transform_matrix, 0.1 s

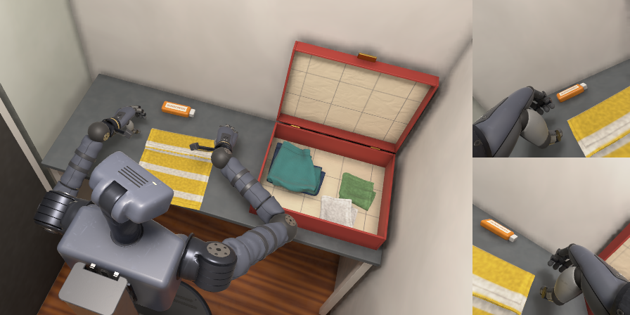R 640 -53 87, 35 18 -92, 93 7 37, 43, tips 15 18 125, 21 76 125, 4 76 126, -12 77 122, -27 79 110. L 604 264 88, 38 -28 -88, -92 -6 -38, 43, tips 15 -18 124, 21 -76 125, 4 -76 125, -13 -77 122, -28 -79 109. Base. Camera -316 -332 1484, 54 12 -83, 31 -95 7
right matrix: -0.131 0.928 0.349 0.640 0.982 0.073 0.175 -0.053 0.137 0.365 -0.921 0.087; gripper: 0.043; thumb: 0.015 0.018 0.125; index: 0.021 0.076 0.125; middle: 0.004 0.076 0.126; ring: -0.012 0.077 0.122; little: -0.027 0.079 0.110
left matrix: -0.052 -0.923 0.382 0.604 -0.959 -0.060 -0.276 0.264 0.277 -0.381 -0.882 0.088; gripper: 0.043; thumb: 0.015 -0.018 0.124; index: 0.021 -0.076 0.125; middle: 0.004 -0.076 0.125; ring: -0.013 -0.077 0.122; little: -0.028 -0.079 0.109
base: 0.000 0.000 0.000

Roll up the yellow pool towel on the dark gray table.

right matrix: -0.127 0.955 0.268 0.646 0.983 0.084 0.166 -0.041 0.136 0.284 -0.949 0.087
left matrix: 0.000 -0.956 0.292 0.611 -0.972 -0.068 -0.225 0.253 0.236 -0.284 -0.929 0.087
base: 0.000 0.000 0.001
